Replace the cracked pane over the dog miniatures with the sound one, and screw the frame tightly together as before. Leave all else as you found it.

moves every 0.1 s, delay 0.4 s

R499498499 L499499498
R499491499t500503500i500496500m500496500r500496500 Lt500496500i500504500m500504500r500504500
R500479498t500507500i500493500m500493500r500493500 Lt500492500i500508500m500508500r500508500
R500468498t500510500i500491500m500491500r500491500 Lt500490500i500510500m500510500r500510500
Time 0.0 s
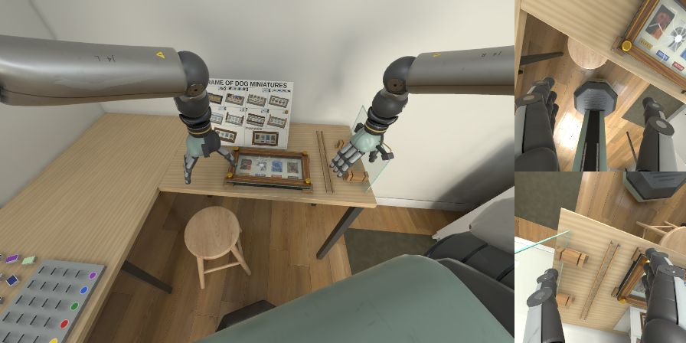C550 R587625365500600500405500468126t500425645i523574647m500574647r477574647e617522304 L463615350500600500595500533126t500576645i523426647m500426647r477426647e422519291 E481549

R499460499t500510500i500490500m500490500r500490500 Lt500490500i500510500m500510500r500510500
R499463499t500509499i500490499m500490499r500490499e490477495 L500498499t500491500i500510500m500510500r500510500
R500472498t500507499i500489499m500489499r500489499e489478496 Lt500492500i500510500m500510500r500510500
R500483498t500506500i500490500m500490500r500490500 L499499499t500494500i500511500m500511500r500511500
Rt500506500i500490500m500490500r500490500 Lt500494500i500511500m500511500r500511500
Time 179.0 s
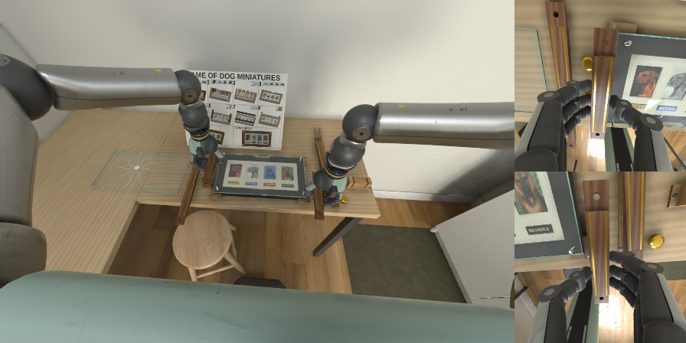C555 R553644328500600500600500493023t500479644i523521646m500520646r477519646e615546298 L455644359500600500600500494022t500521644i523481646m500481646r477481646e403543316 E504554

R499499527
R499499519
R500500510
R500500502
hold
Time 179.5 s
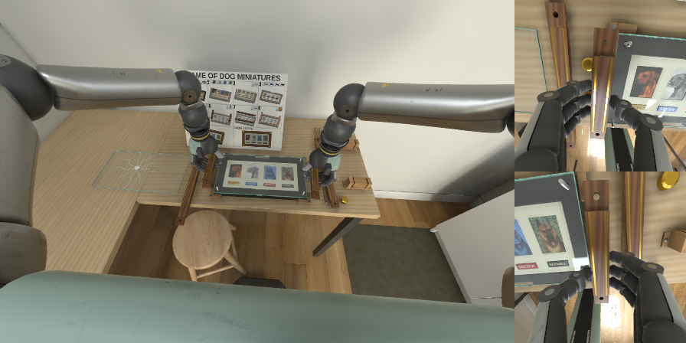C555 R553643346500600500600500493023t500479644i523521646m500520646r477519646e607544303 L455644359500600500600500494022t500521644i523481646m500481646r477481646e404543316 E504554

hold
hold
R491500499500498500500 L509500499
R483501499501497500500 L517502499t500479492i500514495m500512496
R481501500501497500500 L520502499501501500500
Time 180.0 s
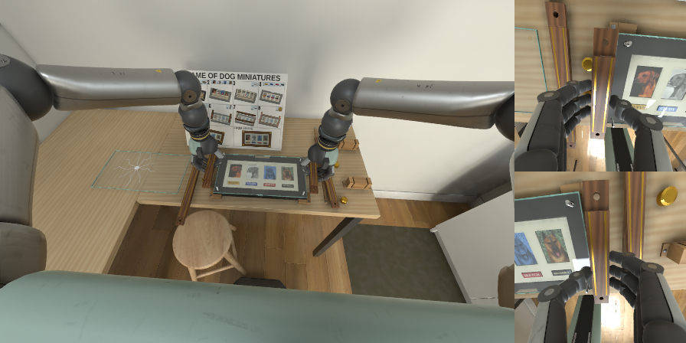C555 R553644350500600500600500493023t500479644i523521646m500520646r477519646e604544305 L455644359500600500600500494022t500521644i523481646m500481646r477481646e404543316 E504554

R483501500500497500500 L518502498
R489501499 L510502498
R496502499 L503502499
R500504499 L500504499
R501505498 L500506498
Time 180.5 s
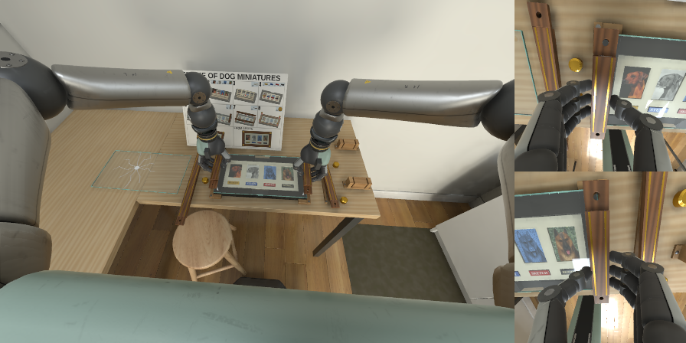C555 R546644350500600500600500497023t500479644i523521646m500520646r477519646e600545307 L462645359500600501600500493022t500521644i523481646m500481646r477481646e408544318 E504554

R500505498 L500505499
R500503499 L499503499
R500501499
hold
hold
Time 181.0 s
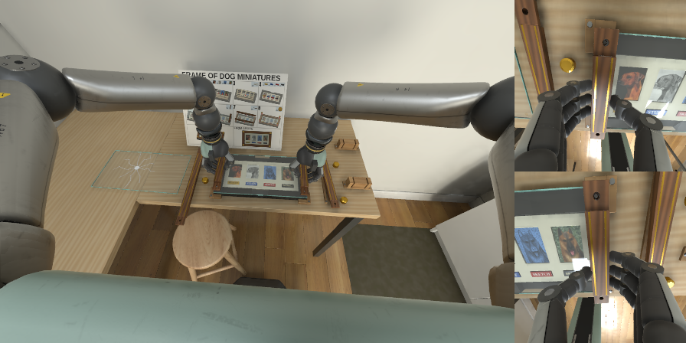C555 R544647350500600500600500498023t500479644i523521646m500520646r477519646e598546308 L464648359500600501600500493022t500521644i523481646m500481646r477482646e410546319 E504554

R501502499 L500501499
R502504499 L499504499
R501505499 L499505499
R501505499 L500505499
R501506498 L500505499
R501505499t500517494i500490497 L500505499
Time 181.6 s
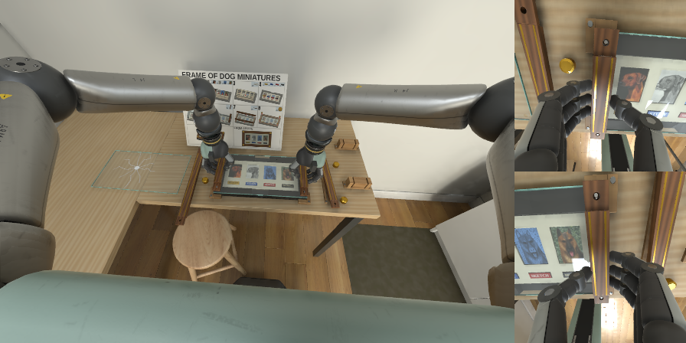C555 R544648350500600500600500498023t500479644i523520646m500520646r477519646e598547308 L464649359500600501600500493023t500521644i523481646m500481646r477482646e410547319 E504554

R501503499t500519492i500488496m500489496r500488496
Rt500522491i500487496m500488496r500487496
Rt500523490r500487495
hold
hold
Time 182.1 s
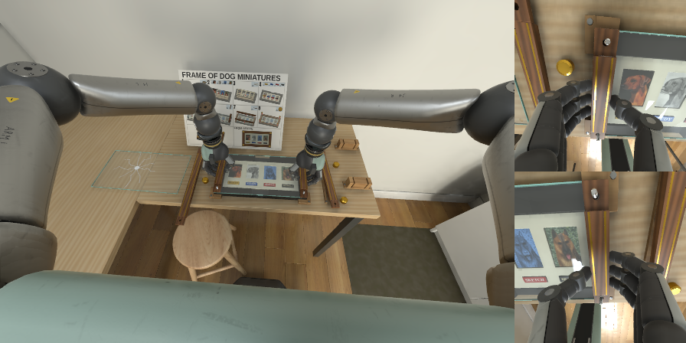C555 R545651350500600500600500498023t500479644i523520646m500519646r477519646e598549309 L464652359500600501600500493022t500521645i523481646m500481646r477482646e410548319 E504554

Rt500512496i500493498m500494498r500493498 Lt500488496i500507498m500506498r500507498
Rt500501500i500500501m500500501r500500501 Lt500501500i500501500m500501500r500501500
Rt500499500i500501500m500501500r500501500 Li500499500m500499500r500499500
L500502499t500501500
Rt500500499i500501499m500501499r500501499 Lt500501500i500499500m500499500r500499500
R500498499t500500499i500501500m500502500r500501500 L500501498i500499500m500499500
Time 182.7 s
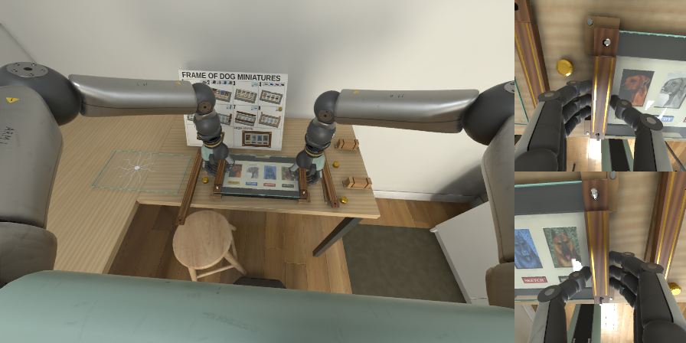C555 R545651351500600500600500498023t500478644i523520646m500519646r477518646e598549309 L464652359500600501600500493023t500522645i523481646m500481646r477481646e410548320 E504554

R500490499t500496500i500505500m500505500r500505500 L499494498t500505501i500495500m500495500r500495500
R500480500t500493500i500506500m500506500r500508500 L499485498t500508501i500493500m500493500r500492500
R503473504 L498475499t500508500r500493500
R508472509t500497500m500504500 L494472501t500504500r500496500
R517482523500499500500 L481479506t500501500r500499500
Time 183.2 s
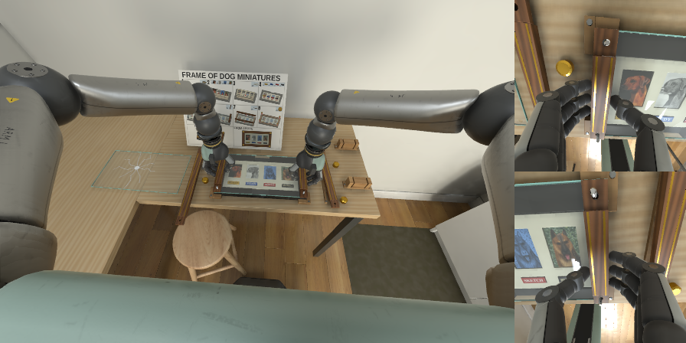C555 R545651350500600500600500498028t500476644i523522646m500521646r477520646e597549309 L464652359500600501600500493027t500524644i523479646m500479646r477479646e410548319 E504554

R526493537500498499500 L469489512t500499500
R530500543 L460496516
R530501544500498500500 L457500517499499500500
R531500543 L461505514
R530501540500499499500 L470509510
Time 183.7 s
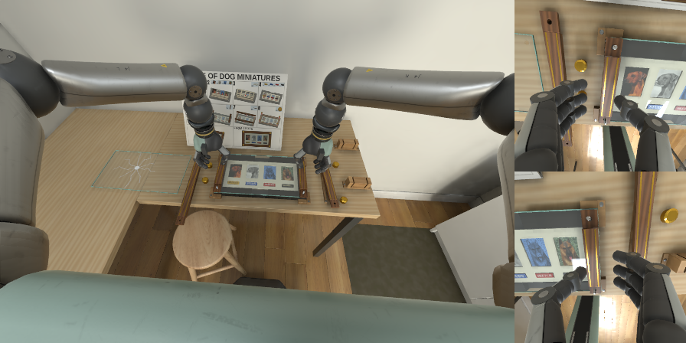C555 R550640358500600500600500499040t500470645i523527646m500528646r477528646e598543308 L457641361500600501600500493041t500530645i523472647m500472646r477472647e406543318 E504554

R523507530500499499500 L483513504
R515513519 L495515501
R508515508 L500513499
R503512501 L501510498
R501506497501500500500 L501505499
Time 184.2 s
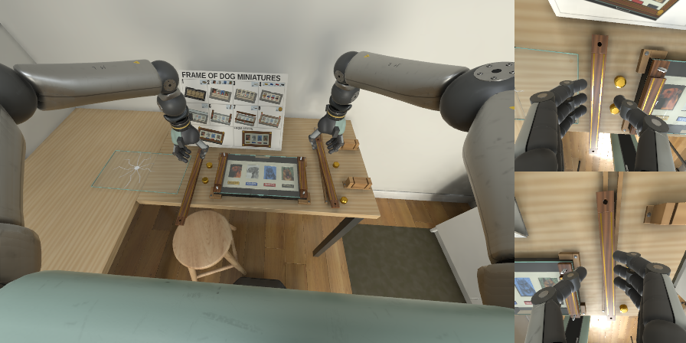C555 R566640382500600499600500502040t500470645i523527646m500528646r477528646e587545313 L438644369500600500600500494040t500530645i523472647m500472646r477472647e399543313 E504554

hold
R500499498
hold
hold
hold
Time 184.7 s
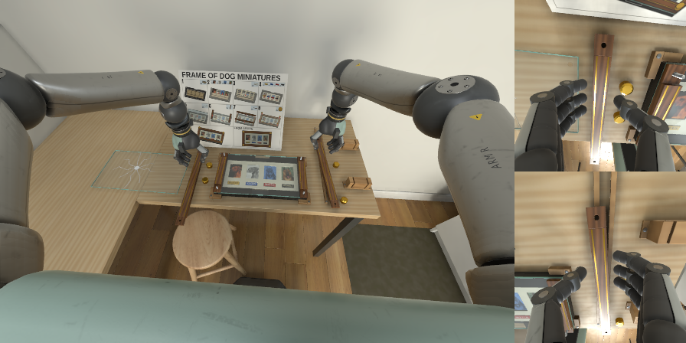C555 R569646385500600500600500502040t500470645i523527646m500528646r477528646e580551315 L438649369500600500600500494040t500530645i523472647m500472646r477472647e399547314 E504554

hold
hold
R501499497
hold
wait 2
R501509499 L501508497
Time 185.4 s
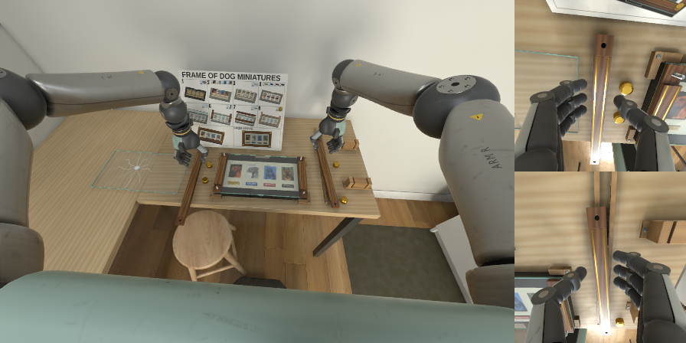C555 R569646385500600500600500502040t500470645i523527646m500528646r477528646e580551315 L438649369500600500600500494040t500530645i523472647m500472646r477472647e399547314 E504554

R501518500 L501517496
R501519499500501500500 L500518497
R501514498 L500514498
R500507498 L500508498e505502504
R500502497
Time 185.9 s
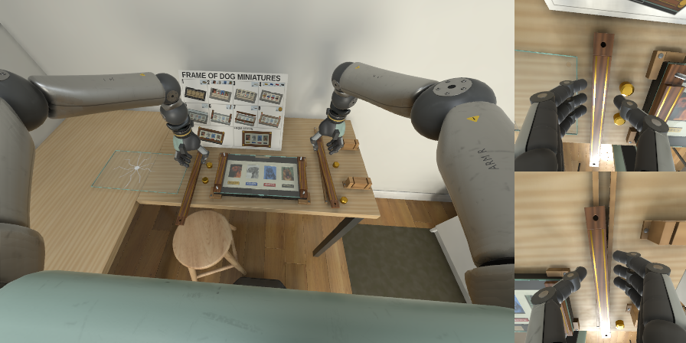C555 R569649386500600500600500502040t500470645i523527646m500528646r477528646e580552315 L438652369500600500600500494040t500530645i523472647m500472646r477472647e399547314 E504554

hold
hold
Rt500501500i500499500r500499500 L500499499500499500500t500498500i500501500m500501500r500501500
Rt500504500i500496500m500496500r500496500 Lt500495500i500505500m500505500r500505500
Rt500508500i500492500m500493500r500492500 Lt500492500i500508500m500508500r500508500
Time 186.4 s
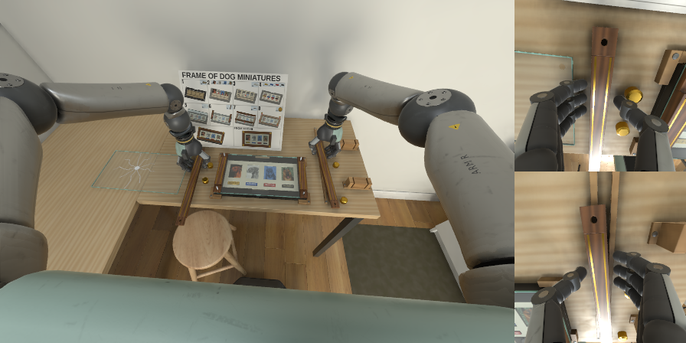C555 R569654386500600500600500501040t500470645i523527646m500528646r477528646e577557315 L438658368500600500600500494040t500530645i523472646m500472646r477472646e400550315 E504554

Rt500511500i500490500m500490500r500490500 Lt500490500i500511500m500510500r500511500
Rt500503499i500499500m500499500r500499500 Lt500495499i500502500m500501500r500502500
Rt500512496i500494498m500496499r500496499 Lt500485495i500507498m500507498r500507498
Rt500523489i500487495m500490496r500489495 Lt500472487i500513495m500513495r500513495
Rt500530484i500481493m500484494r500483493 Lt500466481i500519493m500519493r500519493
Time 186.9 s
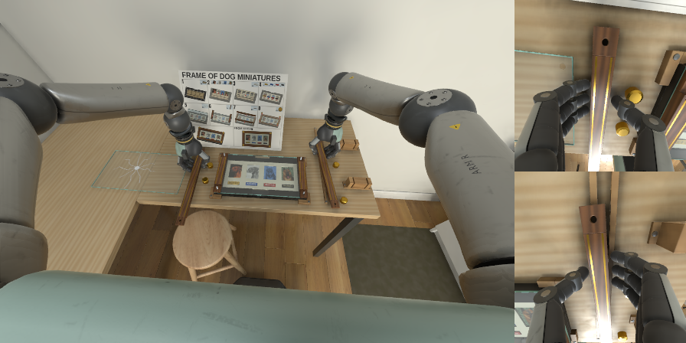C555 R570654386500600500600500501028t500476645i523523647m500522646r477521646e578557315 L438658368500600500600500495027t500523645i523479647m500479646r477479647e400550315 E504554

Rt500527485i500481493m500483494r500483493 Lt500468482r500519493
R499498498t500529485i500478492m500480493r500480493 L500497498t500468482i500521492m500520493r500521492
R499493498 L500492499
R499486498 L500484499
R500476498 L501474499
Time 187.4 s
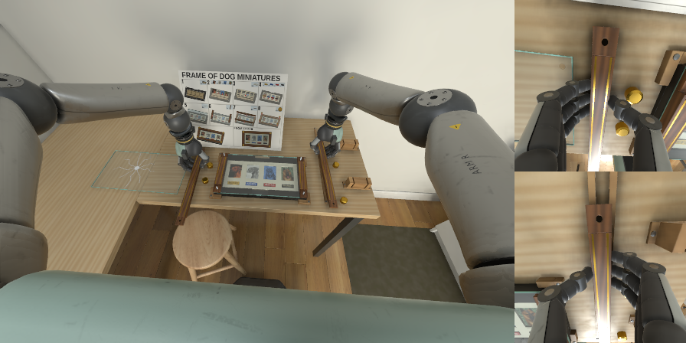C555 R570654386500600500600500501022t500482642i523522646m500521646r477521646e578557315 L438658368500600500600500495022t500519644i523480646m500480646r477480646e400550315 E504554

R501472497 L501467499
R501473497 L501468499
R501479498 L500474499
R500488498 L500486499
hold
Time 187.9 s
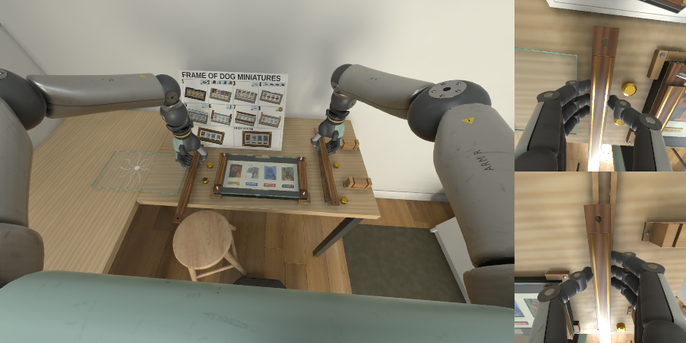C555 R569647386500600500600500501021t500482643i523521646m500521646r477520646e579553315 L438649368500600500600500495022t500519644i523480646m500480646r477480646e399547313 E504554

R500499498
hold
hold
R497499496500506500500 L504498494500494501500
R493499495500513500500 L508498489500487501500
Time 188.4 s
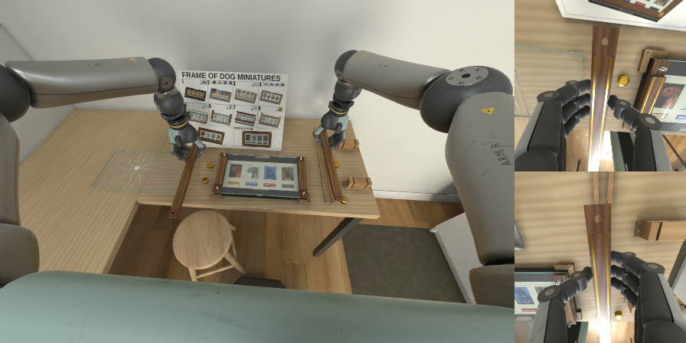C555 R569640386500600500600500501021t500481643i523521646m500521646r477520646e581547314 L438641368500600500600500495022t500519644i523480646m500480646r477480646e398542312 E504554

R489499495500519500500 L512499485500481500500
R487498495499523500500 L514499482500478500500
R486498494499525500500 L515499480499476500500e501503501
R486499494500525500500 L514499481499476500500e502496501
R487500494500525500500e495500501 L515498481500475500500e504496502
